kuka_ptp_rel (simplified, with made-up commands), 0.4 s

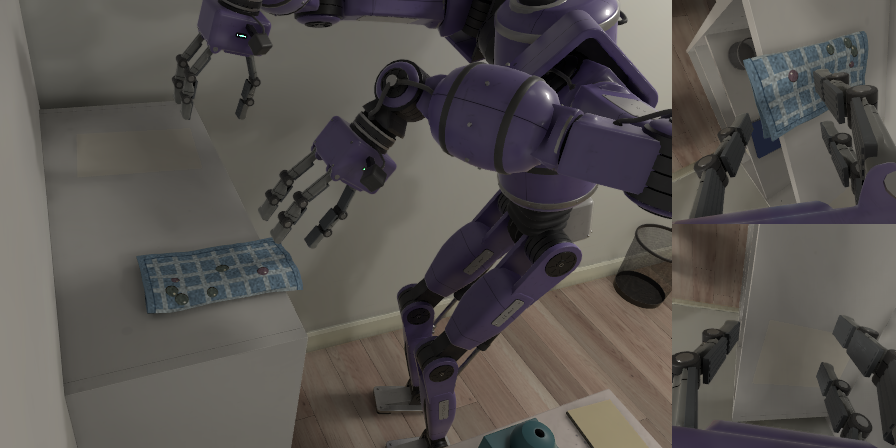R joints 105 23 -44 72 66 -107 137, 643 110 1190, 22 6 -97, 94 25 23, 89. L joints 55 102 -33 131 68 -70 -18, 524 346 1120, 54 15 -83, 80 20 56, 70. Torso joints 493. Camera 646 1003 1646, -21 -77 -61, -98 16 13

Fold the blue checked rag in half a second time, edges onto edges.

R: PTP_REL {A1 -0.07, A2 0.13, A3 0.07, A4 0.37, A5 0.04, A6 -0.12, A7 0.18}
R: GRIP(89.7)
L: PTP_REL {A1 -9.99, A2 -1.34, A3 -4.35, A4 6.97, A5 -30.87, A6 5.05, A7 18.02}
